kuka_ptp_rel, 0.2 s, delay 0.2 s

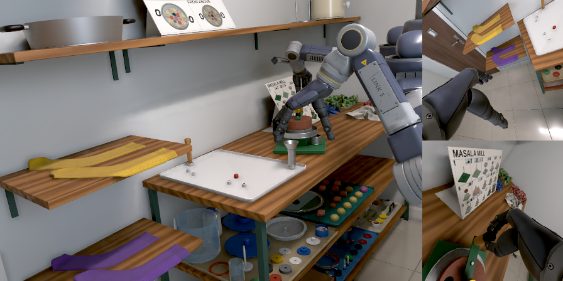R joints 68 89 -78 64 46 -101 87, 473 -609 238, 0 0 -100, -14 -99 0, 20, tips 15 29 124, 24 63 125, 6 63 125, -9 41 57, -21 41 52. L joints -93 -67 145 127 82 -114 20, 323 350 308, 0 0 -100, -100 0 0, 96, tips 15 12 123, 21 -106 124, 4 -106 125, -13 -107 122, -28 -104 102. Torso joints 581. Base. Camera 198 1249 567, 36 -89 -27, -93 -35 -9

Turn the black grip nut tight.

R: PTP_REL {A1 -0.07, A2 0.00, A3 -0.01, A4 -0.07, A5 -0.01, A6 0.00, A7 0.00}
R: GRIP(4.8)
L: PTP_REL {A1 -0.03, A2 0.01, A3 -0.06, A4 -0.05, A5 -0.07, A6 0.03, A7 -0.03}
